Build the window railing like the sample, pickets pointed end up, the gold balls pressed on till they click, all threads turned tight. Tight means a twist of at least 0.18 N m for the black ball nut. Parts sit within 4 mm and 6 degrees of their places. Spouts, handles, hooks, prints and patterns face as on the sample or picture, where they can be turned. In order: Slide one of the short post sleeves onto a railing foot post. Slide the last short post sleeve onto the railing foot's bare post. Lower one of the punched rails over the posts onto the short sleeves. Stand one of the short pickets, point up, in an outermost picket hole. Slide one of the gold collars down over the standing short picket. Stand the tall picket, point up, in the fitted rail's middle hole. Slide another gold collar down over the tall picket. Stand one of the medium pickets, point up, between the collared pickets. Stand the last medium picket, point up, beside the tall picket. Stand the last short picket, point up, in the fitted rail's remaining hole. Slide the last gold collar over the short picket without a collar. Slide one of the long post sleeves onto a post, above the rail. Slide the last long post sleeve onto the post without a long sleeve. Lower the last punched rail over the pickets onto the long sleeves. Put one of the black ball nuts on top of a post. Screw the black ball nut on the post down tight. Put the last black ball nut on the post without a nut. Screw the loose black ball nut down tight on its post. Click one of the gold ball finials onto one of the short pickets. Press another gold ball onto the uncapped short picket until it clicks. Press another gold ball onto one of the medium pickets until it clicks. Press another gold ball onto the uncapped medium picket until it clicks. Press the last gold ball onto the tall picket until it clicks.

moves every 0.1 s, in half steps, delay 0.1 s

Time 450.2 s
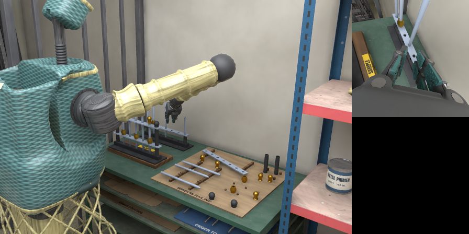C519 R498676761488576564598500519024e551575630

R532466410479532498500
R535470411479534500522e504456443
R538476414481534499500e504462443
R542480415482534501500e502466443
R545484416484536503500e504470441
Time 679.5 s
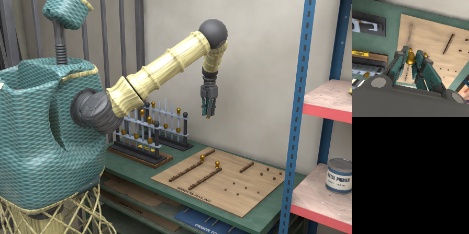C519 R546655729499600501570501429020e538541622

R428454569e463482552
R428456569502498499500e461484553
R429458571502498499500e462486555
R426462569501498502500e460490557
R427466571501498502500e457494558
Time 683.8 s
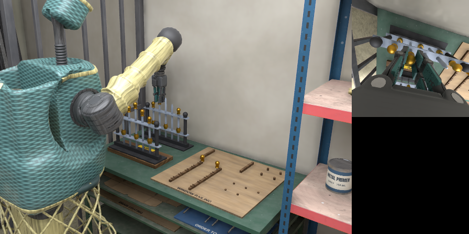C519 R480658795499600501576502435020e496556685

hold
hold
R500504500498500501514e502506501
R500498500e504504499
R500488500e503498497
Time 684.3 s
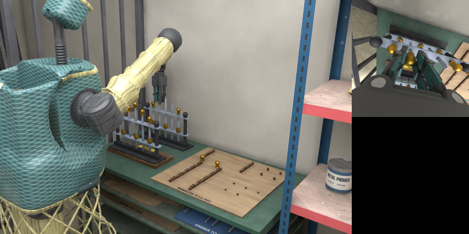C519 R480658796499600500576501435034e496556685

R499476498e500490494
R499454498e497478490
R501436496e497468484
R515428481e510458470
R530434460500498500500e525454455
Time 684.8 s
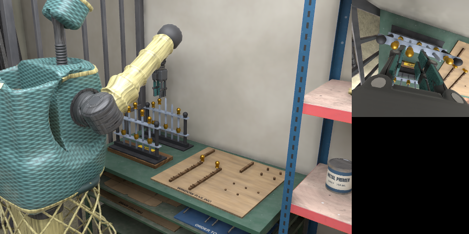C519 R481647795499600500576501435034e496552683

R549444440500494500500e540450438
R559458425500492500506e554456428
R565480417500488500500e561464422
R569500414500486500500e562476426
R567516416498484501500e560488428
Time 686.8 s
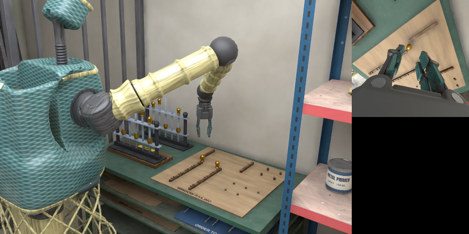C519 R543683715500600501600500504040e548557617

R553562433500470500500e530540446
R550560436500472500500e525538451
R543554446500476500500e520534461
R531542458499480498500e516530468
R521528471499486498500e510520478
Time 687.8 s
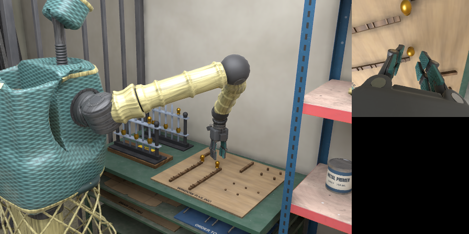C519 R559703695500600501593500536040e557571600

hold
R500498500
hold
R498506501
R498518501
R499532502
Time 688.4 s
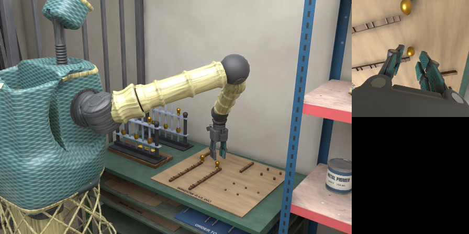C519 R559704695500600501593500536040e557571600

R499544502
R500542500
R500530500e504522507
R498516501
hold
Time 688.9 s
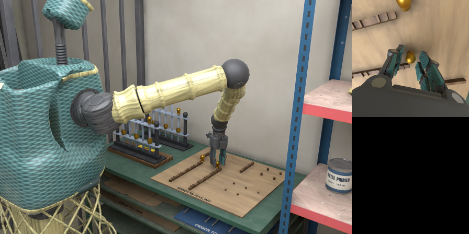C519 R559714695500600500594500535040e558577604

R498500501
R498500501500500500460
hold
hold
hold
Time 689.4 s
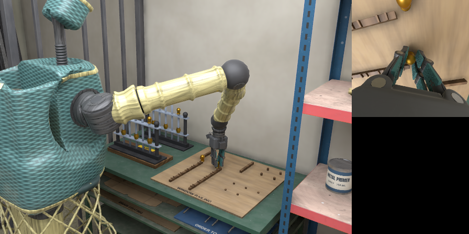C519 R559714695500600501593500535020e558577605

hold
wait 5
R498486501
R499474502
R499468502
R495466506
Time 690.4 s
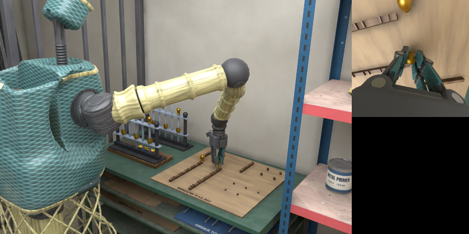C519 R559710695500600501593500536020e558575603

R486466517
R474462533e492484517
R463450550e487478529
R453440561e482470539
R447436567e478466546
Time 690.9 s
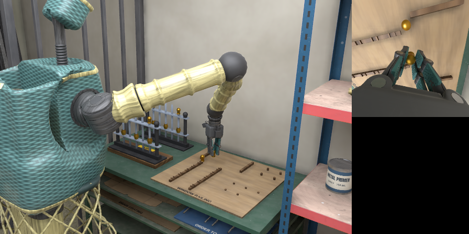C519 R553699704500600501593500536020e556570607

R447436567e477468548
R447434569e476468547
R449436567e474470547
R447436567e472472548
R447434569e470474548
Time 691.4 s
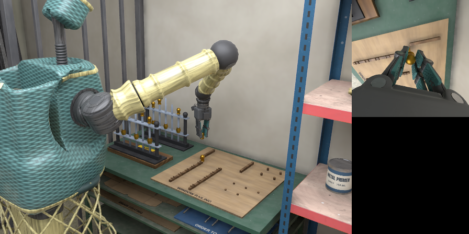C519 R538682722500600500594500535020e549561620

R447434569e468474549
R447436569e466474549
R447438569e465476552
R448440571500502500500e465480552
R446444574e462484555
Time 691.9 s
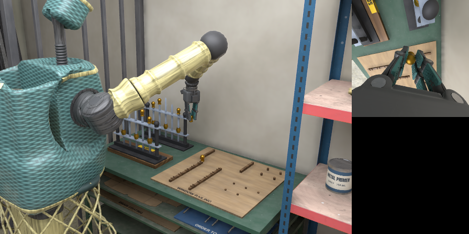C519 R524664742500600500594500535020e540554634

R443448577e458488558
R444454579e456492563
R443460583e454496565
R445472583e453504568
R446480580e452510566
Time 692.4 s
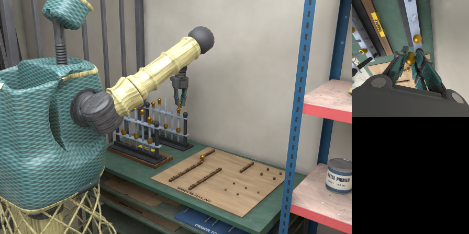C519 R508651766500600500594500535020e526551655

R454488570502502501500e458512558
R464494554e467512545
R477496536e478510531
R487498520e487508520
R495498510
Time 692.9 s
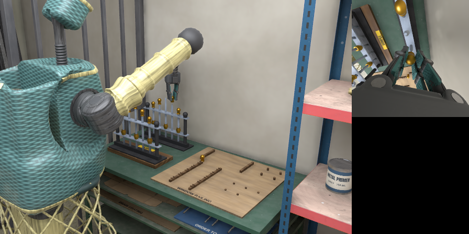C519 R499649779499600501594501534020e518554666

hold
hold
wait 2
R500508500498500499500
R501516502
R499520502
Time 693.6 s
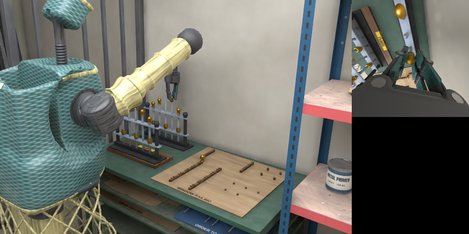C519 R499649779499600500594501534020e518555667

R500520500
R499520498
R500520500
R498520501
R498518501
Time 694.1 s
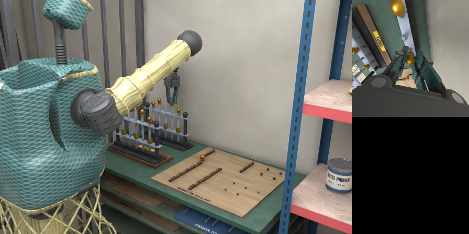C519 R499656780500600500594501534020e518558669

R498514501
R500510500e506510500
hold
R498508501
hold
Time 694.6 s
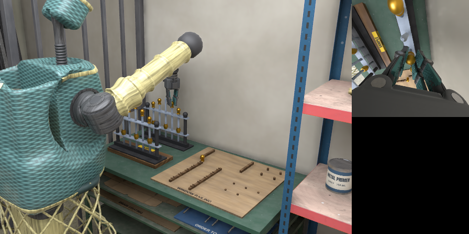C519 R499658780500600500594500534020e518559669

hold
R498504501500500500514
R498500501
R498492501
R500480500
R499464498
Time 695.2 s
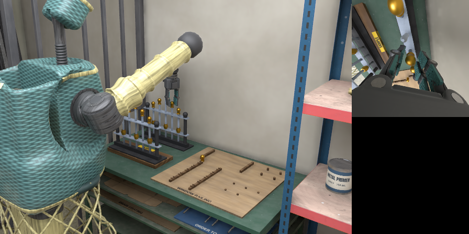C519 R499657780500600500594500534034e518558669

R499454498
R503462495
R509480487
R525496470500504500500e525494470
R540502451500508500506e537492454
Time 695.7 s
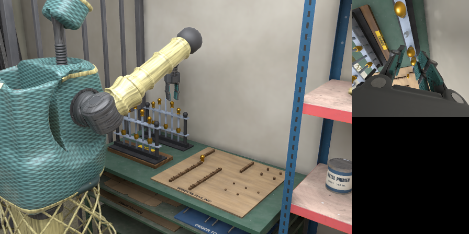C519 R500649778500600500594500534034e518553666

R550510434500512500500e542486442
R552516422500514500500e544484435
R556526419500516500500
R556534419500516500500
R554542420498518501500e539498439
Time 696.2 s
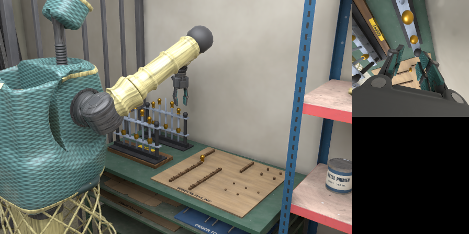C519 R513653760500600501597500523040e529550650

R549548423498520501500e538506445
R545558426500522500500e532506451
R542564430500522500500e528510459
R539570434498522501500e527518465
R537574439500520500500e523518472
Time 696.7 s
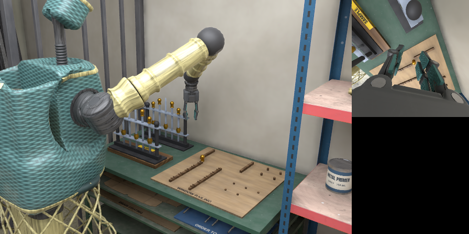C519 R527669738500600501600500502040e540552633

R535580440500518500500e522522477
R531580443500516500500e524528481
R532578445499512498500e522530483
R533572447499510498500e520528484
R526562455
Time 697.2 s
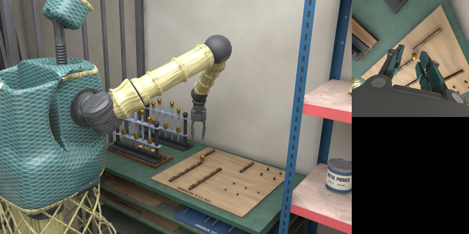C519 R536689723500600501599500488040e545558629

R519546465500502500500
R512532478
R507518488
R502508493
R501502498
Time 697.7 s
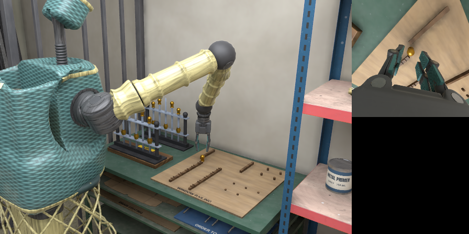C519 R541701714500600501599500485040e548563626

hold
hold
R498512501500502500500
R498526501e503518510
R498540501e504528515
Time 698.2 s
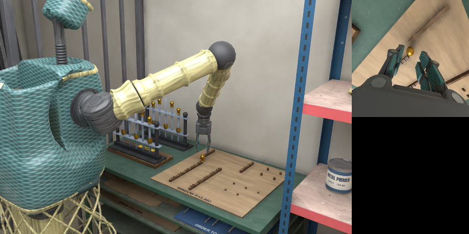C519 R541703714500600501599500484040e548564627

R500546500e503528518
R500540500e503524516
R498524501e501516510
R498510501
hold
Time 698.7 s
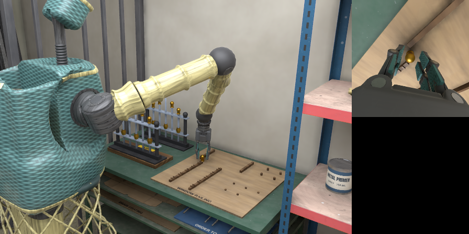C519 R541713714500600501599500484040e549570630

hold
R498500501500500500460
hold
hold
hold
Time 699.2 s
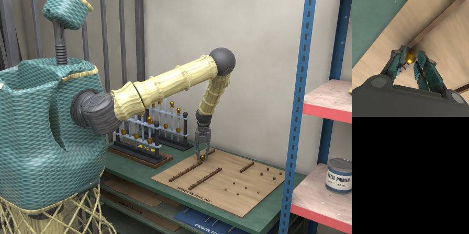C519 R541713714500600501599500484021e549570630

hold
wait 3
R500486500
R500472500
R497464503
R492460507
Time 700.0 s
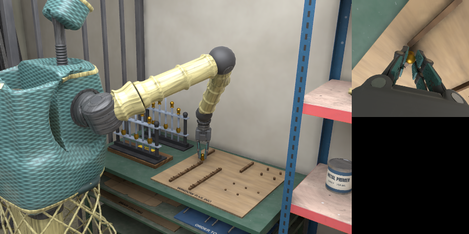C519 R541710714500600501599500484020e549568629

R483452521e492476500
R471442537e486476510
R462432548e478468519
R456422556e474466524
R455420559e470464527
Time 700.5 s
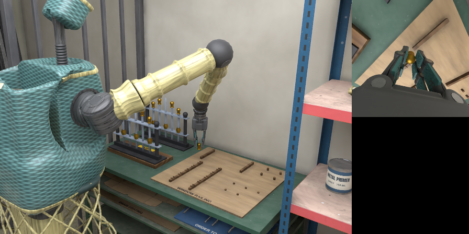C519 R535696722500600501599500484020e545560631

R453420559e468466528
R453422561e469468530
R453422561e467470530
R453422561500502500500e467472530
R453424561e466476533
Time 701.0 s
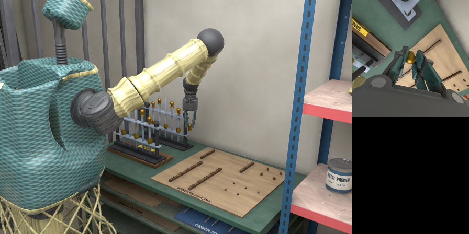C519 R521672740500600501599500484020e535549640

R452424564e462476536
R452428564e461478538
R449430569e460482541
R448436571e457488546
R447444576e453494553
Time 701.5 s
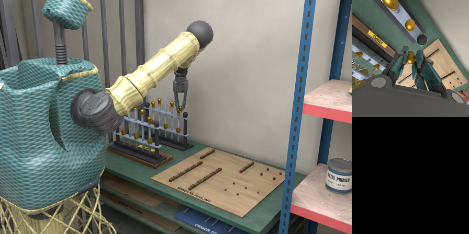C519 R508652758500600500599500483020e524544652

R446452580500502500500e452500558
R447464582e449508563
R449474581e449514563
R454484572e456520556
R462492557
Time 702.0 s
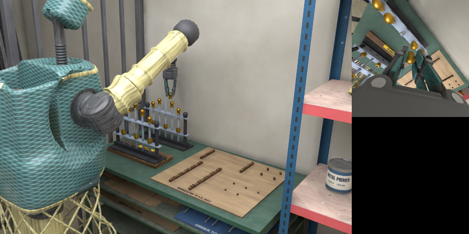C519 R494641780499600500598500482020e510547669

R478498538
R488500522
R495500510
hold
hold
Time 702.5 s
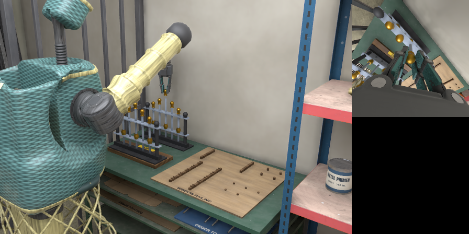C519 R490641788500600500598500482020e506549674

hold
R499506498501500502500
R500514500
R500520500
R500520500
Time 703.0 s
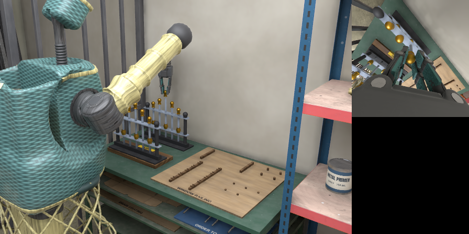C519 R490643788499600501598501482020e507550674

R499520498
R499520498
R500520500
R500518500
R498514501
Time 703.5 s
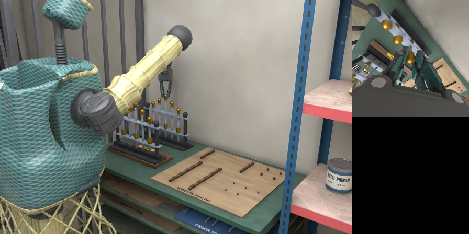C519 R490649788499600500598501482020e507552675

R498508501
R500508500
R500508500
hold
hold
R500504500500500500514
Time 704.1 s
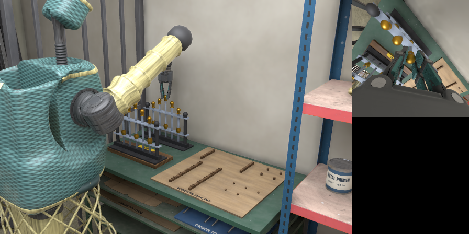C519 R490649788499600501598501482020e507553675

R500500500e505504496
R500492500
R500482500
R498466501
R498458499
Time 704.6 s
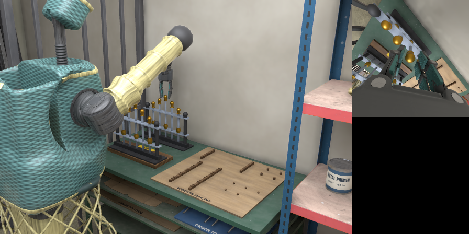C519 R490647788499600501598501482035e507552675

R495460497
R488466495500500500535
R474462491e495478489
R460452484e494470485
R453440480
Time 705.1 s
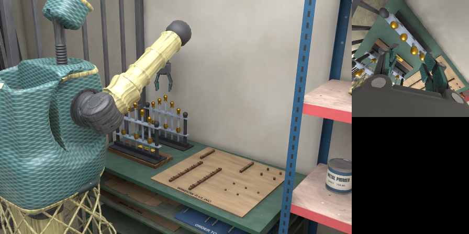C519 R484635786499600501598501482070e505545671

R450438479
R458446483
R465458487
R477472492
R488486495
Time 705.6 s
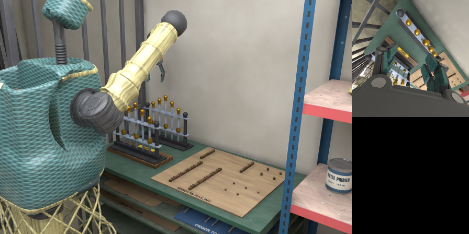C519 R474622781499600501598501482069e500535668

R495494497
R498498499
hold
hold
hold
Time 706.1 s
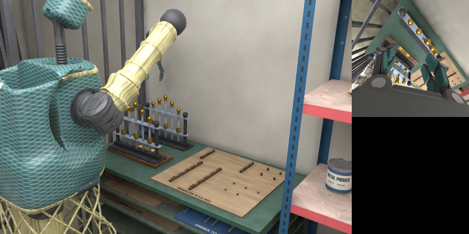C519 R473621781499600501598501482069e500534667

hold
hold
hold
hold
hold
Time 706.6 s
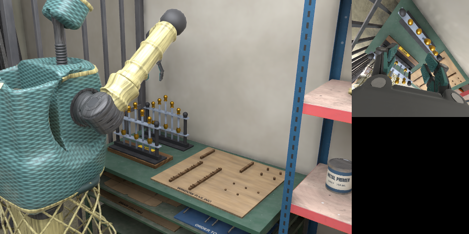C519 R473621781499600501598501482069e500534667

done
